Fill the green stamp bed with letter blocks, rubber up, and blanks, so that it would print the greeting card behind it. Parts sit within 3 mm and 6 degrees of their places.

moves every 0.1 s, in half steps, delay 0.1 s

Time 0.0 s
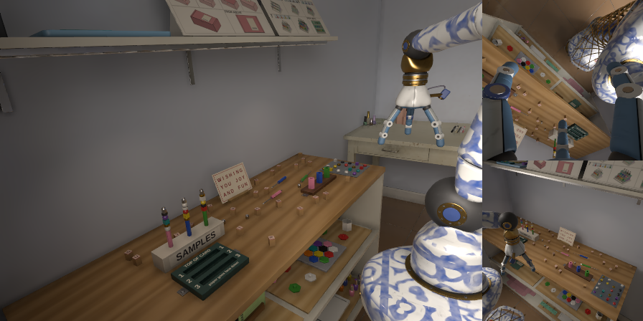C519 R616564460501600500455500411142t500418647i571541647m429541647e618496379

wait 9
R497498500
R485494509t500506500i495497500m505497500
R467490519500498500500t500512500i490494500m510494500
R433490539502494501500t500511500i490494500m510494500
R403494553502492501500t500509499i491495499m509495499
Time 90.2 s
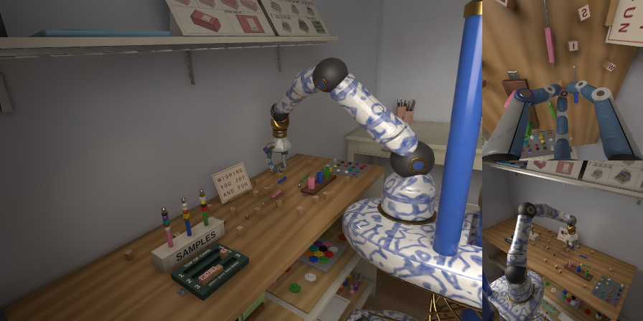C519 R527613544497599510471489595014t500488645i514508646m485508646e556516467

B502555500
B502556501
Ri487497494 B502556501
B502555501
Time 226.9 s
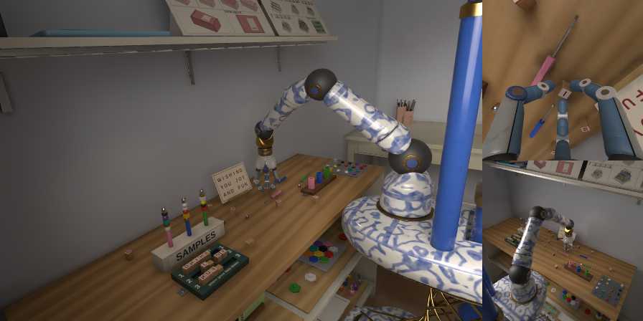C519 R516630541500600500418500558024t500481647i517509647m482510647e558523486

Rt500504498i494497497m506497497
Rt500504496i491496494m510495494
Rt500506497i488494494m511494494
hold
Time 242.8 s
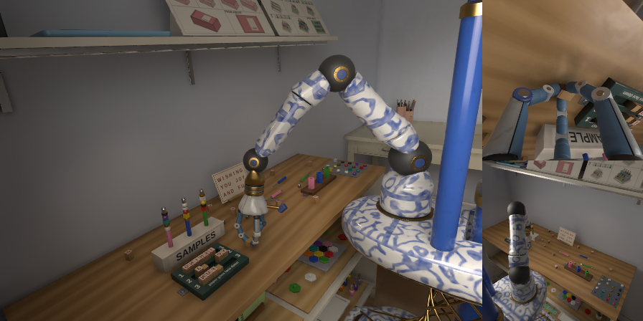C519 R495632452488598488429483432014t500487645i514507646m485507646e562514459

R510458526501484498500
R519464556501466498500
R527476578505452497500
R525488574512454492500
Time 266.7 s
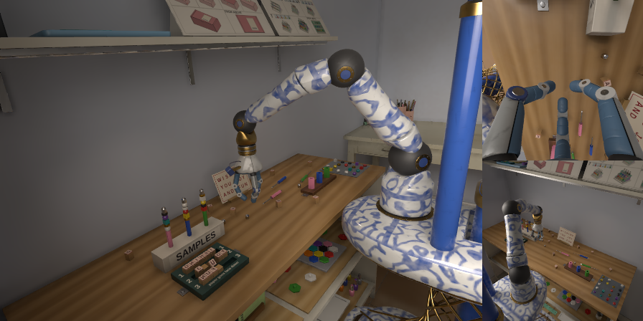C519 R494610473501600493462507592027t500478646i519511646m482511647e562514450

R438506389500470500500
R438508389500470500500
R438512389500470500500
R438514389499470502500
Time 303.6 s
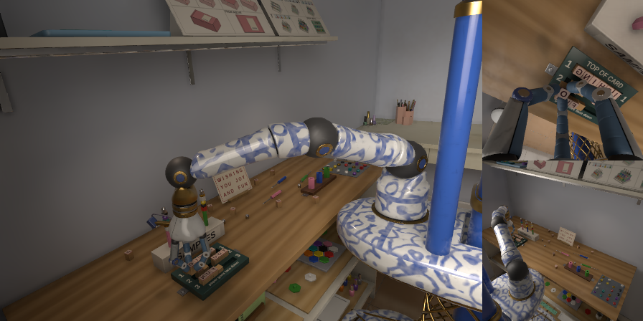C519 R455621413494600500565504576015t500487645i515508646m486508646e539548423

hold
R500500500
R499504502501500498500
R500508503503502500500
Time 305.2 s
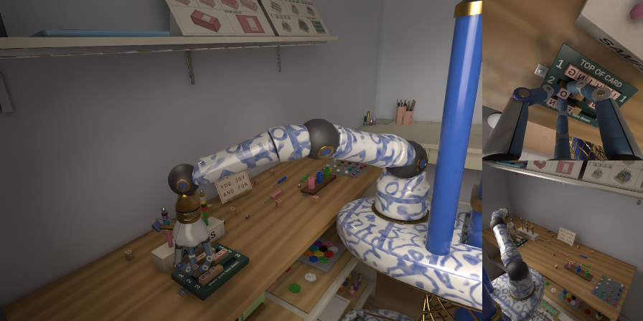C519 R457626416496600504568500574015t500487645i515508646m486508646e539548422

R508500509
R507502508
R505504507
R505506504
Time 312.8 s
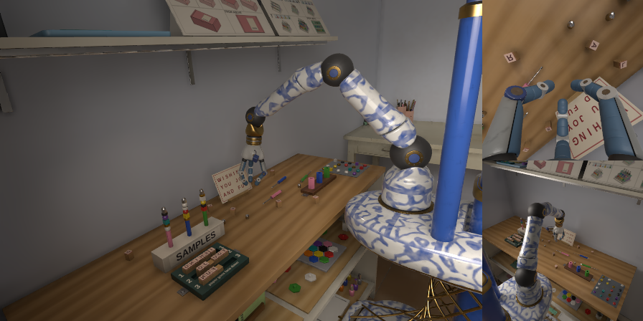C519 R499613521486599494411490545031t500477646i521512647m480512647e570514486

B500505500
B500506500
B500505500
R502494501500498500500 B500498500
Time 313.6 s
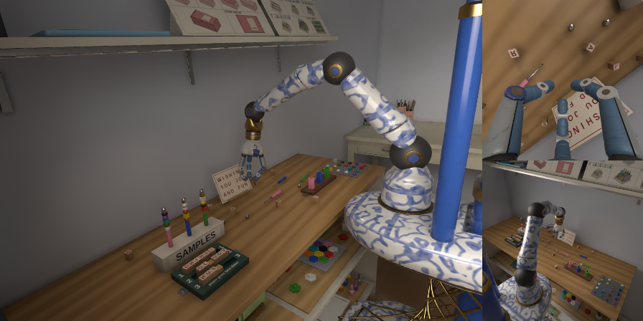C519 R499604521486599493406490534031t500477646i521512647m480512647e572512486

R511420573499454502500
R512446594499452502500
R513476611499454502500
R517502616499454502500
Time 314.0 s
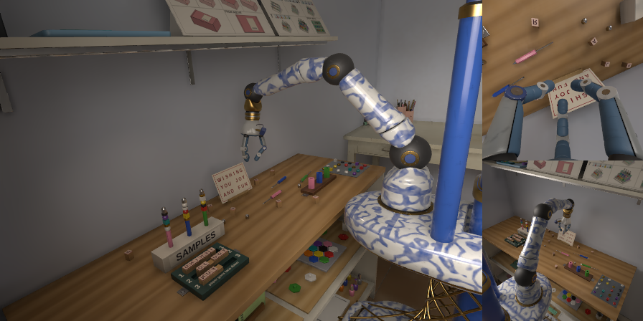C519 R502592539488599488401488502031t500477646i521512647m480512647e572516497

R515526615499454502500
R513548605500460503500
R511570591500470503500
R511586573499482502500
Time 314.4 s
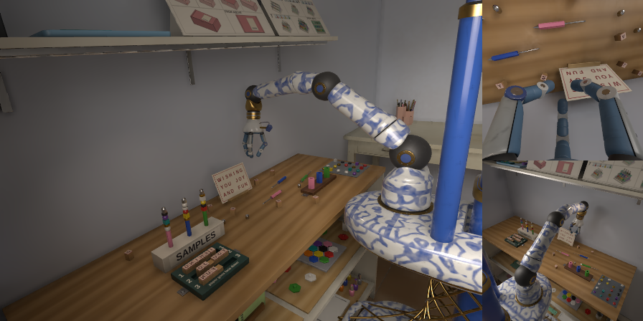C519 R505601561491598483404487474031t500477646i521512647m480512647e568532514

R507600552
R503598531502498501500
R502574514
R500544503
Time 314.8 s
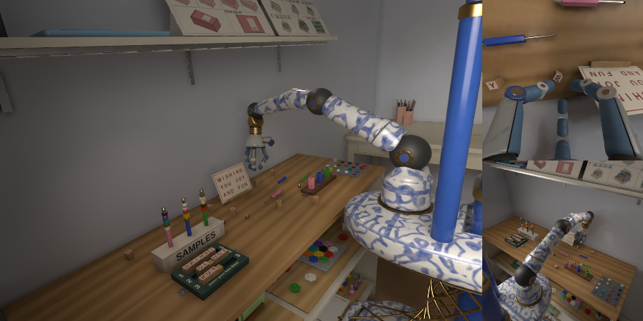C519 R506619568491598483406486470031t500477646i521512647m480512647e566543521

R500518500
hold
hold
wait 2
R503498500
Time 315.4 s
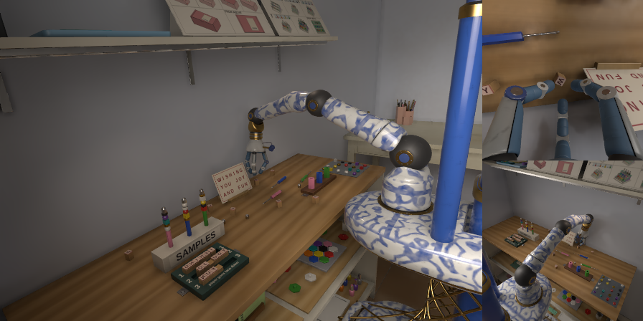C519 R506622569491598483406486470031t500477646i521512647m480512647e566543521

R506498502
hold
R505500504
hold
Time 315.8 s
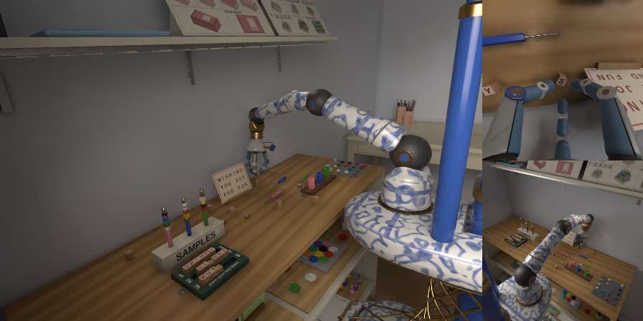C519 R507622569491598483406486470031t500477646i521512647m480512647e567542521

hold
hold
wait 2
R501508498
R503516497498502499500
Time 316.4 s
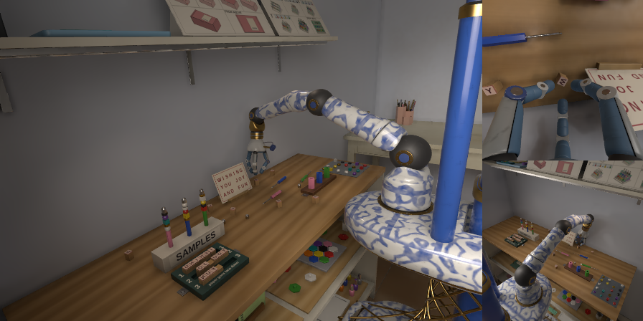C519 R507622569491598483406486470031t500477646i521512647m480512647e567542521

R503526497
R503532497
R503530497
R501526496
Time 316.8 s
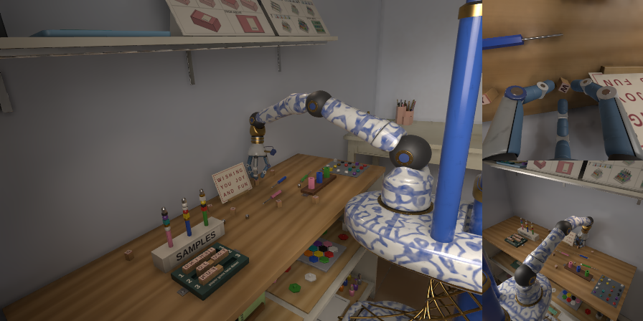C519 R508628568492598482405487471031t500477646i521512647m480512647e566544522

R498520496
R498514496
hold
hold
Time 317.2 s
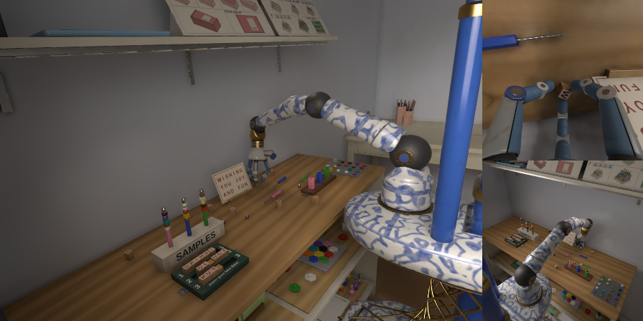C519 R507631568491598482405487471031t500477646i521512647m480512647e566545522

hold
Rt500505500i495497500m505497500
Rt500511500i490494500m509494500
Rt500512500i489494500m510494500
Rt500503499i495497498m504498498
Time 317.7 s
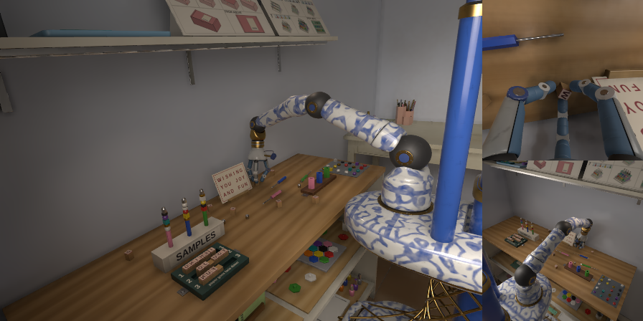C519 R507631568491598482405487471019t500483647i516509647m484509647e566545522

Rt500502498i493497495m507497496
Rt500504496i489495492m511495493
hold
Ri490497495m510496495
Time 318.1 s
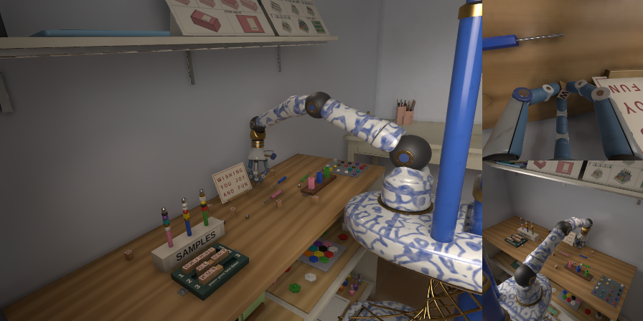C519 R507631568491598482405487471015t500486645i514506646m485507646e566545522

Rt500503498
hold
Ri491497496
R500496500m510497495
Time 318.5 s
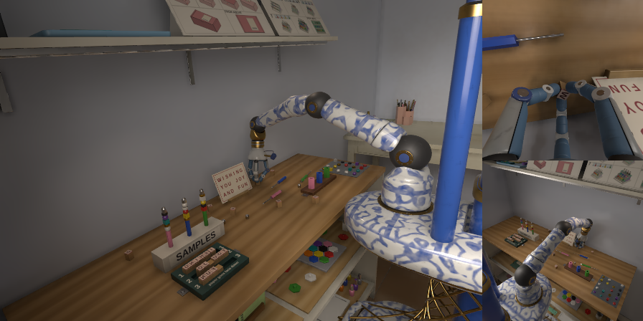C519 R507631568491598482405487471015t500486644i514506645m485506646e566545522

R500488500
R500472500
R500456500
R501442498
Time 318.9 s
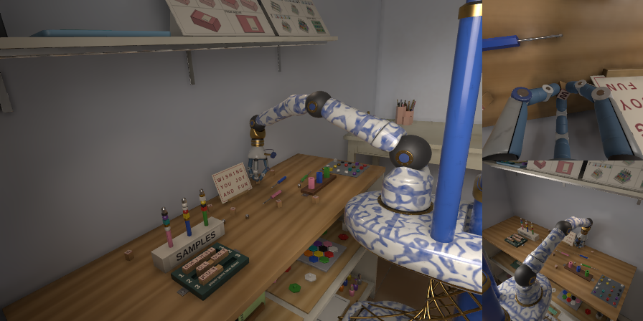C519 R507628568491598483405487471015t500486644i514506645m485506646e566543521

R505430494
R513420480503500500500e514444470
R525412459e525416450
R534414432503500500500m511497495
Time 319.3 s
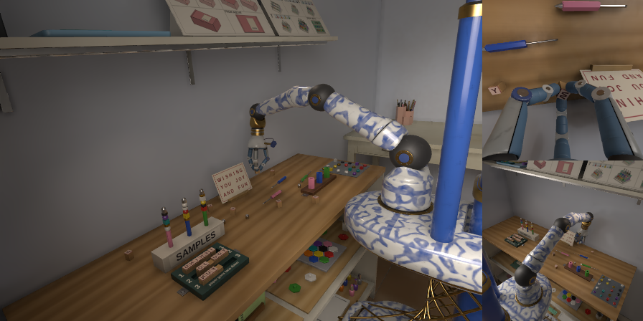C519 R509613565491598484405487471015t500486644i514506645m485506646e570531515

R540426412502500501500
R538446392502500501500
R531462381503500500500
R521476375503500500500
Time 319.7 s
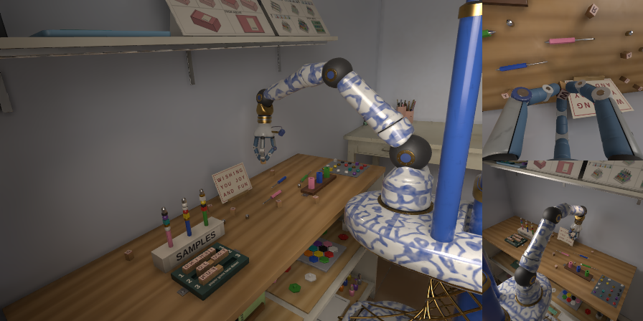C519 R516599546490599486405486471015t500486644i514506645m485507646e581511498

R510488372503500500500
R496502374
R480516378503500500500i490498496
R463538396
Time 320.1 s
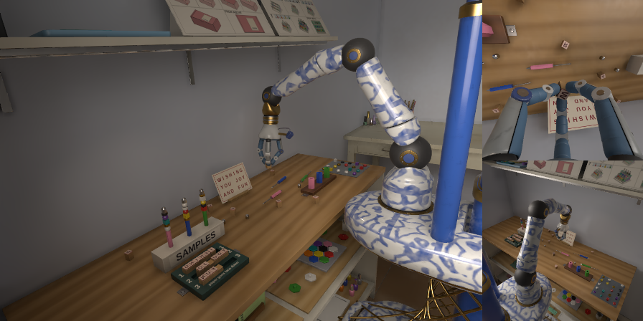C519 R517597520489599489405486471015t500486644i514506645m485507646e587503485

R448562417503500500500t500503499
R442584448
R446600477503500503500
R460600499503500503500
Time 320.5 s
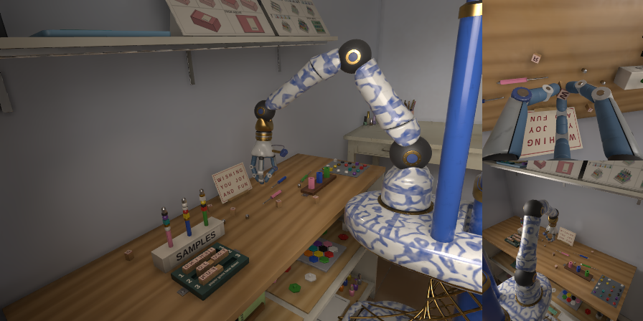C519 R506611505490599491405488470015t500486645i514506646m485507646e576508484

R476590504
R489566504m511498495
R497540503
R500518503
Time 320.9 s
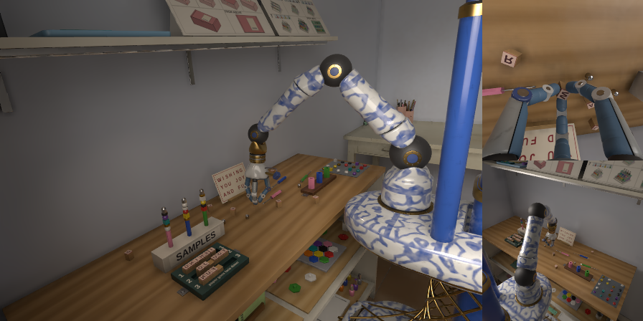C519 R502628505489599492405487470015t500486645i514506646m485507646e568515487

R500506503502500501500m511497495
hold
R500498500
hold
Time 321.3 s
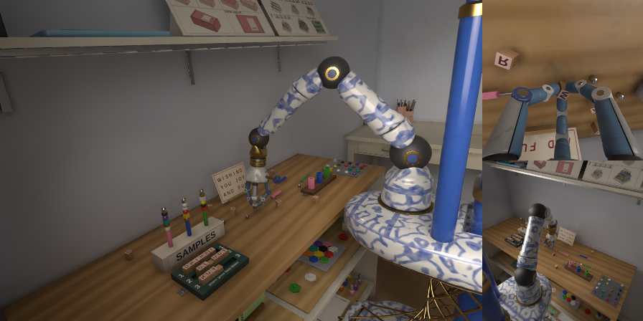C519 R502630505489599493406487470015t500486645i515506646m485507646e568515487

hold
R500500500
R500504500497500500500
R500506500494500501500
R500508500
R500510503497500500500
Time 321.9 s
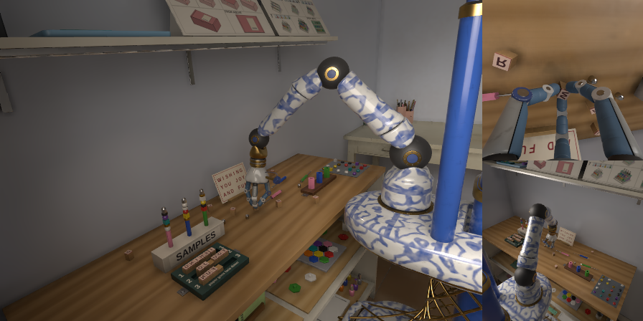C519 R502630505488599491406486470015t500486645i515506646m485507646e568516489

R500510500
R500506500
hold
R500500500
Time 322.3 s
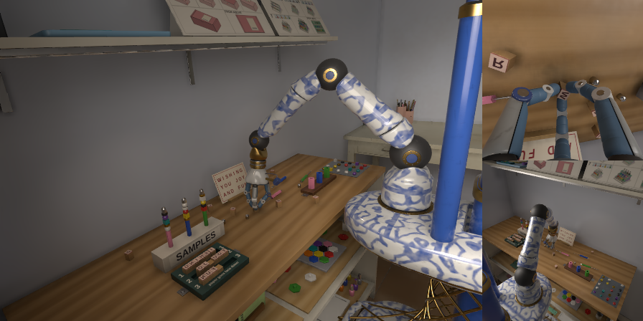C519 R502632505488599490406486470015t500486645i515506646m485507646e567517489

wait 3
Ri490498496
hold
Rt500501499i494499498m506498497
Rt500501500i499500500m501500500
Rt500499500i501500500m499500500
Rt500498500i501501500m499501500
Rt500497500i502501500m498501500
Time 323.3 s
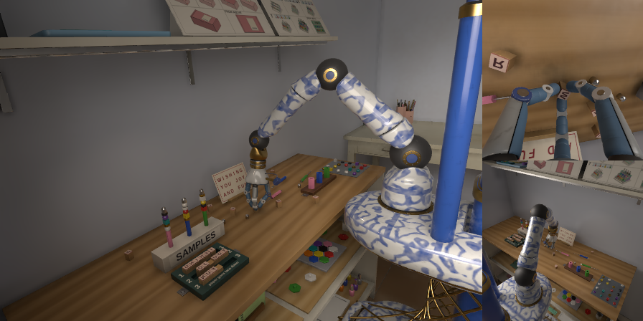C519 R502632505488599490406486470017t500485645i516507646m484507646e567517489

Rt500497500i502502500m498502500
Rt500497500i503502500m497502500
Rt500496501i503503500m498502500
Rt500496501m498502500
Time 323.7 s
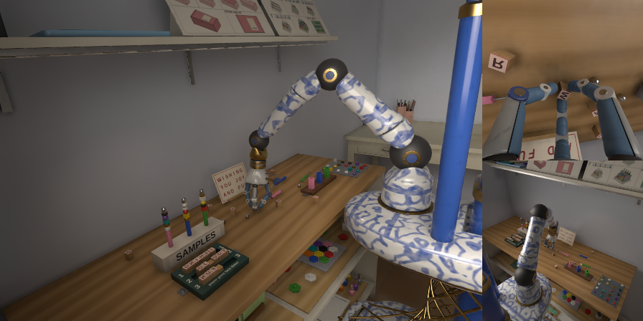C519 R502632505488599490406486470024t500481645i519509646m481509646e567517489

Rt500496501i501503500
R501496498t500497501m499502500
R501488498
R500478500500494500500
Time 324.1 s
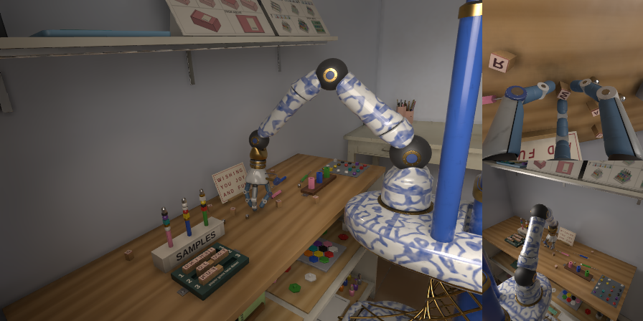C519 R502631505488599490406486470030t500477646i520511646m480511646e568516489

R499468502501482498500
R499466502504460498500t500499500i501500500
R498476499505434497500
R498484499508414496500
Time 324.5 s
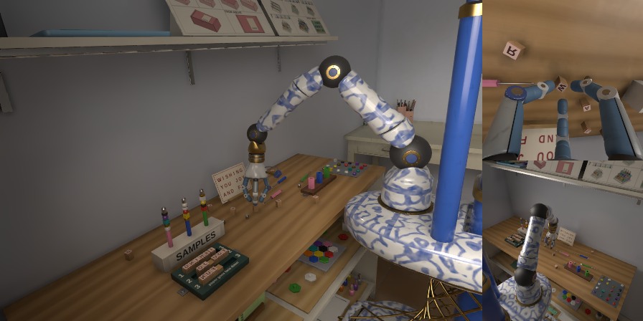C519 R502625505492599489417488445031t500477646i520512646m480512646e569515490

R498490499508406496500
R500488500510406498500
R500490500510406500500
R498490499510406500500
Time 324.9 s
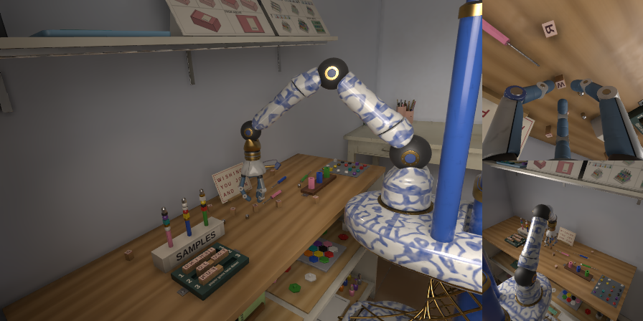C519 R502623505500600494470494405031t500476646i521511646m480512646e569517493

R500490497509406502500
R500492497507418503500
R498494499505442504500
R498498499503466503500
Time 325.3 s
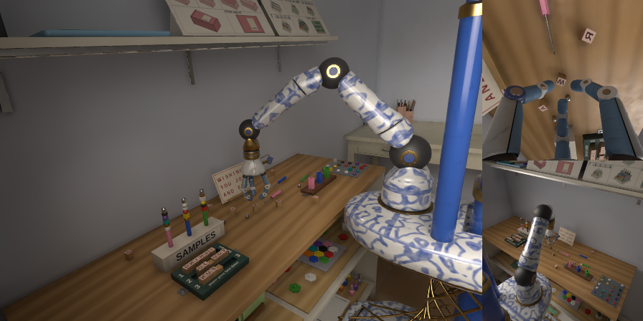C519 R501621505500600499527499404031t500476646i521511646m480512646e570516494

hold
hold
R500498500500500500500
hold
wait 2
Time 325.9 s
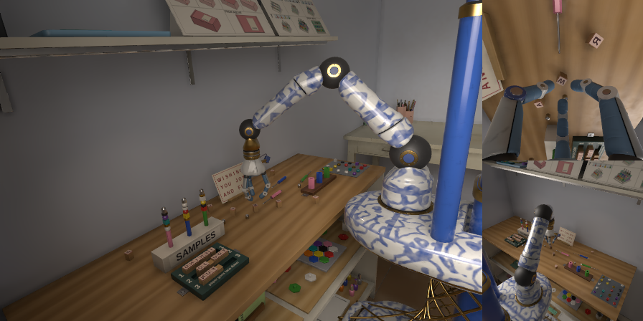C519 R501621505500600500533500406031t500476646i521511646m480512646e570516494

R500512503
R499524504
R498534506
R498536506
R499532504
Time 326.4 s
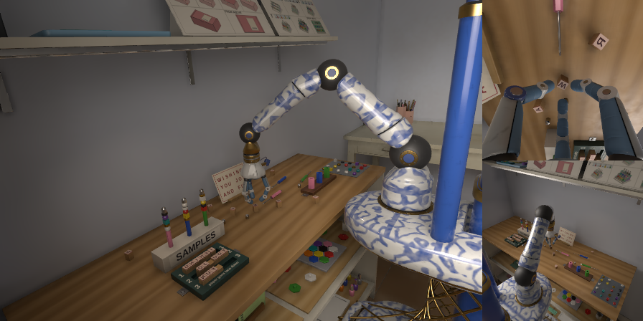C519 R501626506500600500533500406031t500476646i521511646m480512646e568519496

R500522503
hold
R500504500
R500500500
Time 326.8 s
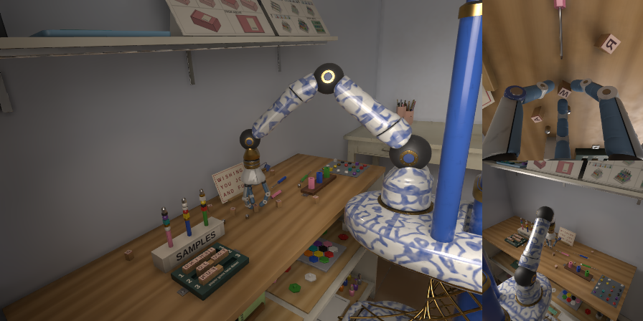C519 R501630506500600500533500406031t500476646i521511646m480512646e567520497

Rt500505500i496498500m504498500
Rt500510500i491495500m509495500
Rt500511500i490495500m509495500
Rt500501499i498499499m501499499
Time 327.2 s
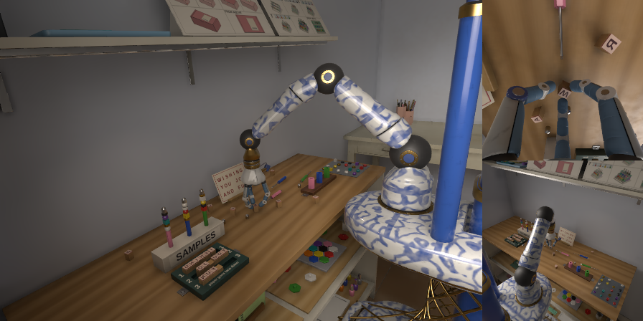C519 R501630506500600500533500406020t500483646i516509647m484509647e567520497

Rt500501498i496498497m504498497
Rt500503497i492496495m509496495
Rt500505497i490495495m510495495
hold
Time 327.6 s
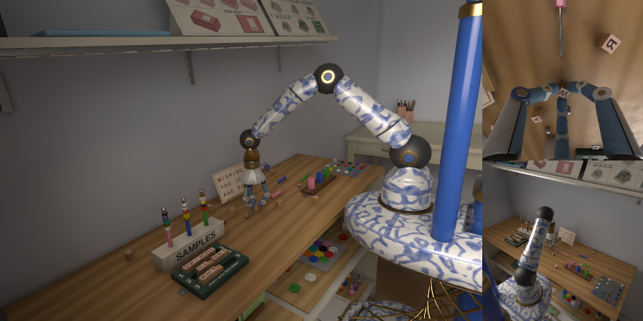C519 R501630506500600500533500405016t500486644i515507645m485507645e567520497

Ri491497496
Rt500503499m509497496
hold
R500494500
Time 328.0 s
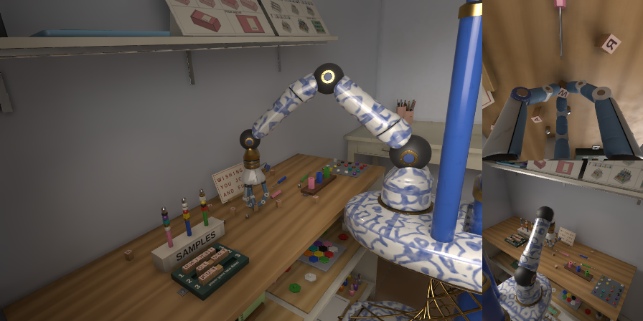C519 R501630506500600500533500406015t500486644i515506645m485507645e567520497

R500486500
R496472492500504500500
R491454480500514500500
R478446451500526500500
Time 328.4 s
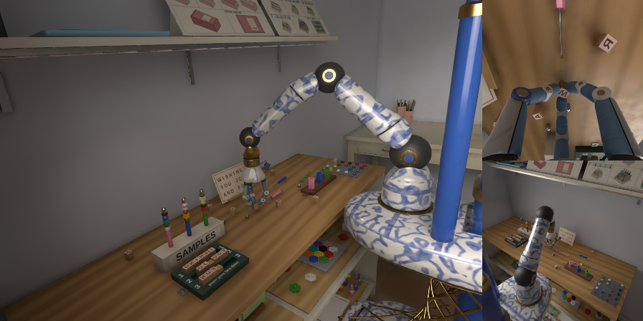C519 R500626505500600500531500405015t500486644i515506645m485507645e568518495

R463452419498542499500e486490445
R450466393497552497500
R446478382498556499500
R446488379497556500500
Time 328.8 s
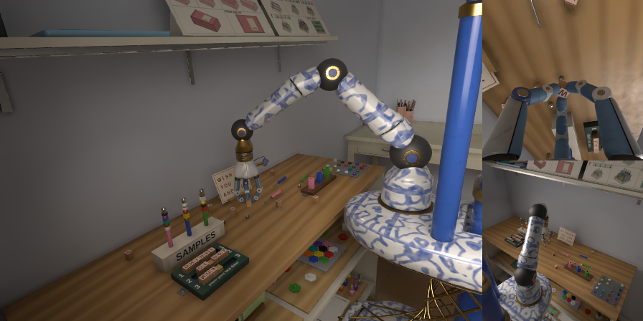C519 R492617488501600499500499400015t500486644i515506645m485507645e563518483

R446494379497556500500i491498496m509498496
R444498378497556500500
R444502378497556500500
R448508383496554502500
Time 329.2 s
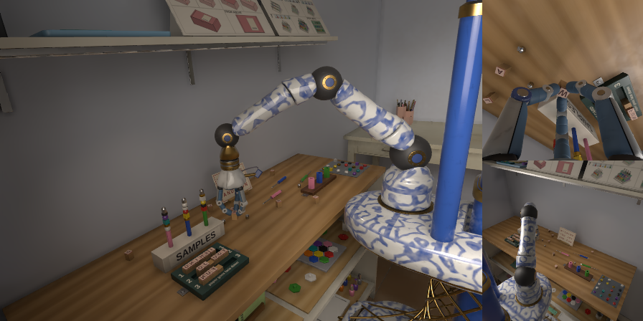C519 R480616463500600498460498408015t500486644i515507645m485507645e555525469

R452516394497550503500
R463520421499538502500
R480520455499522502500
R493514484499510502500
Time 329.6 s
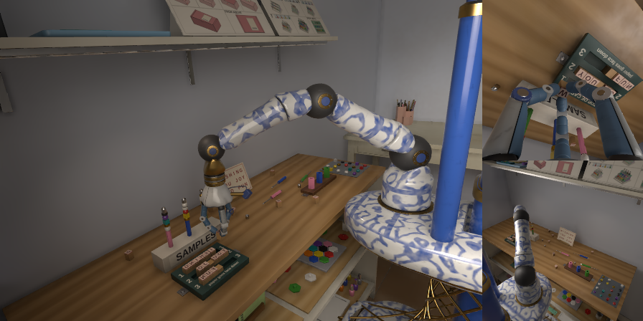C519 R471620443499600497434497425015t500486644i515507645m485507645e549535459

hold
hold
hold
hold
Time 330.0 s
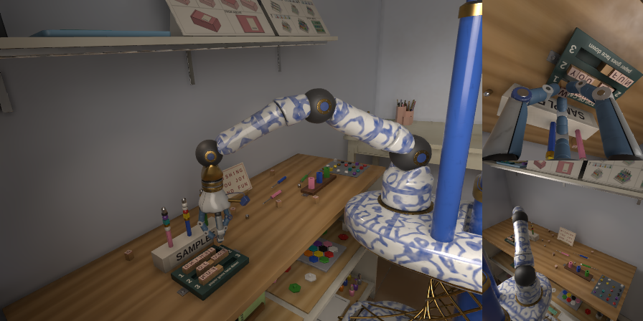C519 R470621442498600497432497427015t500486644i515507645m485507645e548535459

R500500500
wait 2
R500500500
R499504502
R497506500
R496508502
